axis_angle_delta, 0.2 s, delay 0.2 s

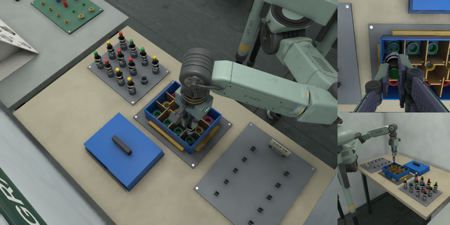R 652 -84 171, 0 0 -100, -13 -99 0, 11. Base. Camera 973 79 890, -38 -29 -88, -57 82 -2

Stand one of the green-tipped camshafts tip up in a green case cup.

position: 0.0 0.0 -5.6; rotation: -0.71 0.70 0.02 0.5; gripper: 0.0
base: 0.0 0.0 0.0
